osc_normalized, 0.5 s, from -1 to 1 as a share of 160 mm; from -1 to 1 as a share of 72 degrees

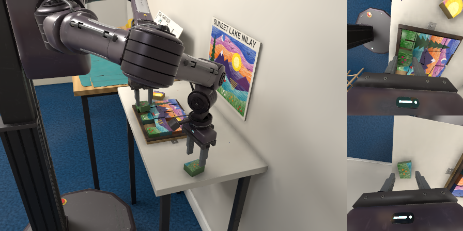R 408 -317 861, 0 1 -100, -22 98 1, 56. L 329 37 877, 0 0 -100, 100 7 0, 41. Base. Camera 91 -945 1445, 30 79 -53, 94 -33 4

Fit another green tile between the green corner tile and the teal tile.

[0.000, 0.003, -0.080, -0.006, 0.001, 0.007, -0.01, 0.000, 0.008, -0.090, 0.000, 0.000, 0.000, 0.44, 0.000, 0.000, 0.000]
